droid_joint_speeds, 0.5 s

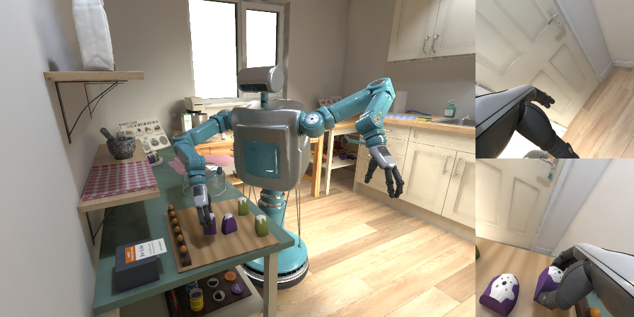R joints 88 17 -84 75 66 -49 36, 631 19 80, -12 21 -97, 88 48 0, 42, tips 15 16 125, 24 73 125, 7 74 125. L joints 56 130 -55 134 70 -50 74, 349 530 210, 0 0 -100, -73 -68 0, 96, tips 15 12 123, 21 -106 124, 4 -106 125. Torso joints 182. Base. Camera 1237 510 556, -82 -49 -30, -51 86 -2

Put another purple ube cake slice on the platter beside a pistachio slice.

[0.12, 0.49, 0.05, 0.81, -0.33, -0.39, 0.85, 0.73, 0.000, 0.005, -0.002, 0.000, -0.004, -0.002, 0.000, -0.006, -0.002, 0.00, 0.00, 0.00, 0.00, 0.00, 0.00, 0.00, 0.00, 0.000, 0.000, 0.000, 0.000, 0.000, 0.000, 0.000, 0.000, 0.000, 0.000, 0.000, 0.000, 0.000]
